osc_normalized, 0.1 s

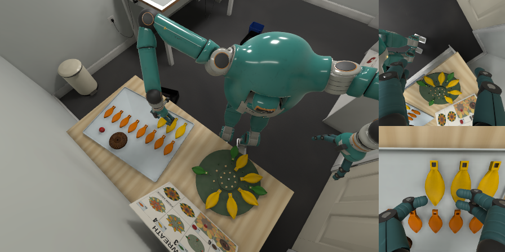R 241 -492 828, 0 0 -100, 25 97 -1, 49, tips 0 -34 131, 12 33 132, -12 32 132. L 359 223 1058, 0 1 -100, 93 36 0, 126, tips 0 75 145, 12 -74 147, -12 -74 147. Base. Camera 640 -198 1711, -40 -14 -90, -24 97 -5

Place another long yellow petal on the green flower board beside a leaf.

[-0.015, -0.028, -0.018, 0.005, -0.002, -0.013, 0.22, 0.000, 0.000, 0.000, 0.000, 0.000, 0.000, 0.000, 0.000, 0.000, 0.000, 0.000, 0.000, 0.000, 0.000, 0.000, -1.00, 0.000, 0.000, 0.000, 0.000, 0.000, 0.000, 0.000, 0.000, 0.000, 0.000, 0.000, 0.000]
